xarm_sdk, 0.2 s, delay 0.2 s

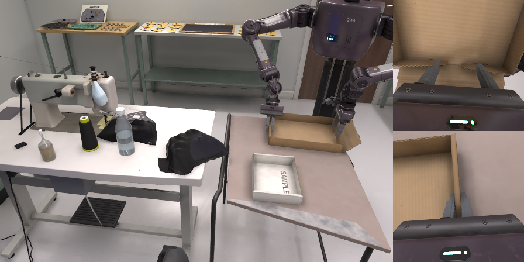R 550 -149 720, 51 22 -83, 39 -92 0, 10. L 409 137 749, 1 -9 -100, -92 -40 2, 74. Base. Camera 1809 283 1528, -69 -48 -54, -57 82 0
right.set_servo_cartesian([550.4, -149.2, 719.5, -179.9, -33.5, 22.8])
right.set_gripper_position(75)
left.set_servo_cartesian([409.4, 136.8, 748.9, 178.6, -4.9, -66.4])
left.set_gripper_position(573)
base.move(0.0, 0.0, 0.0)

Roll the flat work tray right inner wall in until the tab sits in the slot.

right.set_servo_cartesian([552.3, -145.0, 712.9, -180.2, -46.7, 23.8])
right.set_gripper_position(53)
left.set_servo_cartesian([408.6, 138.0, 741.5, 179.1, -4.9, -65.9])
left.set_gripper_position(583)
base.move(0.0, -0.1, 0.0)
